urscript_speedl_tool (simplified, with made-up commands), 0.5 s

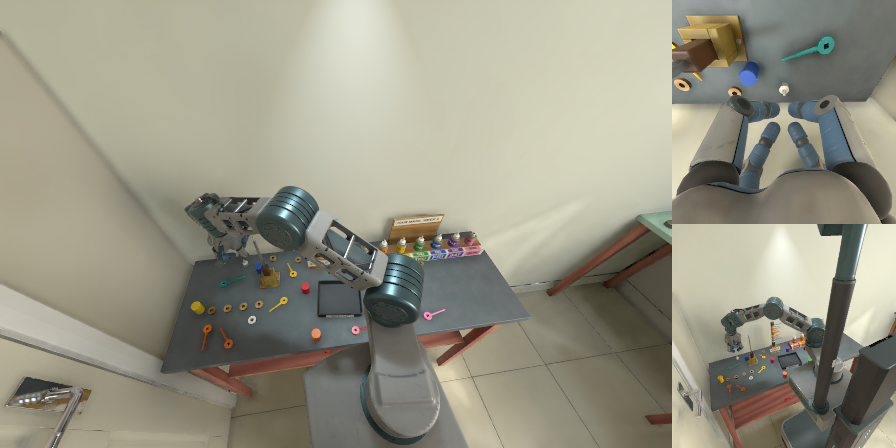R -348 674 498, -5 97 24, -79 -19 58, 23, tips 0 -21 157, 21 0 158, 0 21 158, -21 0 158. Base. Camera 788, 0 73 68, 100 0 0

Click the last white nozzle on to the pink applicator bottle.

speedl(in_tool([0.002, -0.001, 0.087, 0.00, 0.00, 0.00]), a=5)
rq_move(219)
set_thumb([0.000, 0.000, 0.000])
set_index([0.000, 0.000, 0.000])
set_middle([0.000, 0.000, 0.000])
set_ring([0.000, 0.000, 0.000])
set_base([0.000, 0.000, 0.000])
